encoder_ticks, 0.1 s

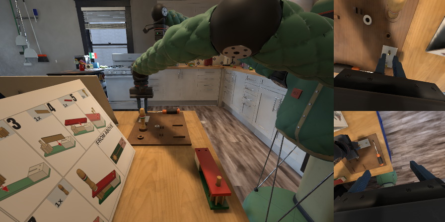R joints 125 42 -106 90 -65 98 -134, 802 -256 335, 0 0 -100, 0 -100 0, 110. L joints 109 14 -114 78 112 -76 151, 880 -56 65, 0 0 -100, 100 5 0, 20. Torso joints 476. Camera 714 663 327, 6 -94 -34, -100 -6 -1
3473,2532,843,3072,1308,3168,520,110,3291,2207,754,2939,3325,1183,3761,20,476

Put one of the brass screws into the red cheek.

3472,2532,843,3072,1308,3168,520,110,3289,2207,753,2940,3323,1186,3762,20,476
